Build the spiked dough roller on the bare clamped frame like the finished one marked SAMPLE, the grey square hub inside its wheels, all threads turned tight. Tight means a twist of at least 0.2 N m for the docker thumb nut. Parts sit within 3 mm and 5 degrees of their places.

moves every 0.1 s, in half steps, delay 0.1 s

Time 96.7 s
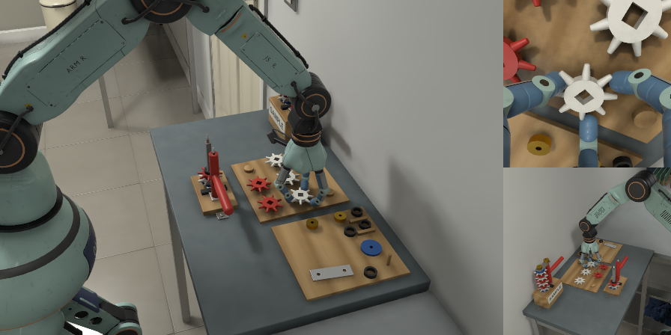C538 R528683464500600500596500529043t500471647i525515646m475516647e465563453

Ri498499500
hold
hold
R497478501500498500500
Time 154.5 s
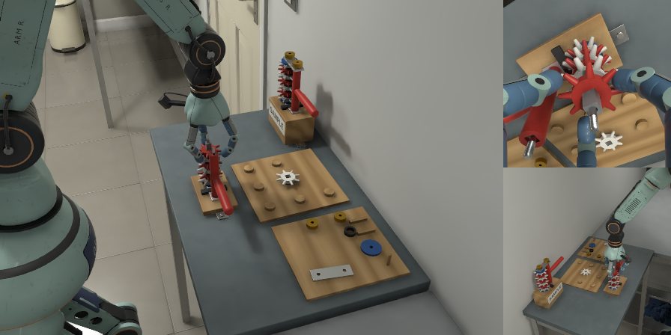C538 R478662478500600503565497576050t500467647i529516647m471516646e426534451

hold
hold
R500474500
R501446498t500505500i496497500m504498500
R510426495500496500500
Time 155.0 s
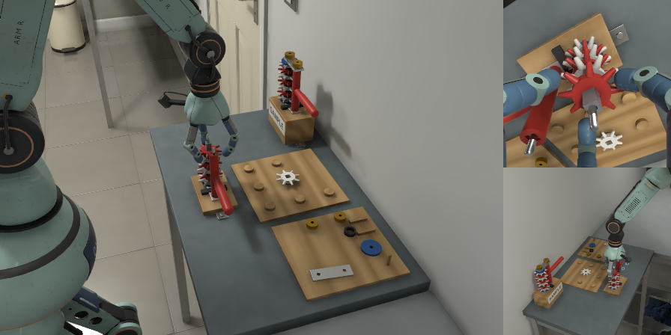C538 R478660478500600503565497576053t500466647i530517647m470517646e424533450

R526424488498490499500t500505500i496498500m504498500
R553458472498482499500t500505500i496498500m504498500
R578502459497476501500i496498500m504498500
R591530453497472501500t500501500i499500500m500499500
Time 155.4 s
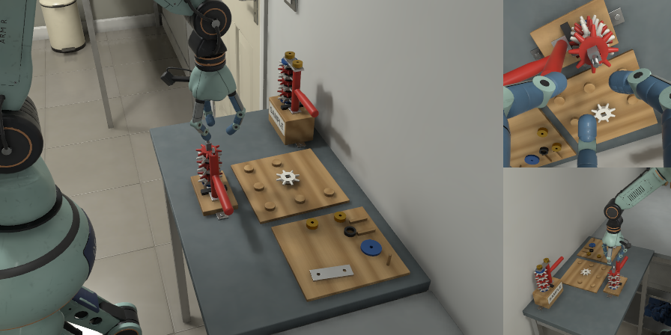C538 R483646474501600503559497581041t500473647i525514647m475515646e419531447

R591540453498472499500t500504499i495497499m504497499
R588542454498472499500t500501500i498499500m502499500
R588542454498472499500t500503499i496498499m504498499
R587542455498472496500t500499501i500500501m500500501
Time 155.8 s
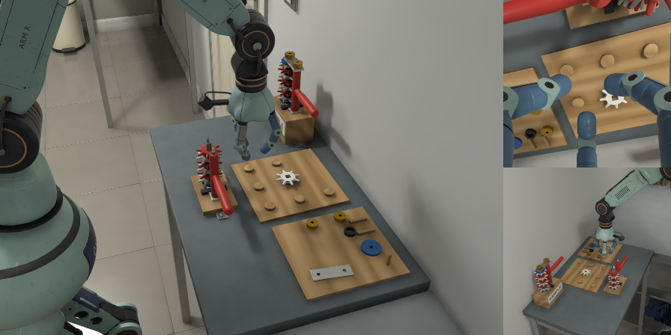C538 R502653464499600502541498591033t500476646i521512646m478512646e436538448

R587542455498472496500
R588542454498472499500
R588542454498472499500t500499500i501500500
R588542454498472496500
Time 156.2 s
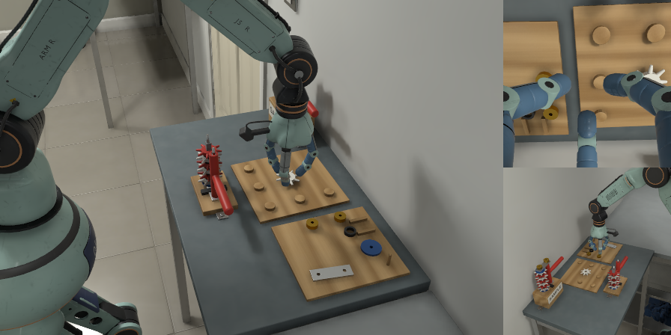C538 R521662454499600501521499598034t500475647i521512647m478512647e452548446

R588542454498472496500
R587542455499472497500
R583540458499474497500
R567534464498480496500
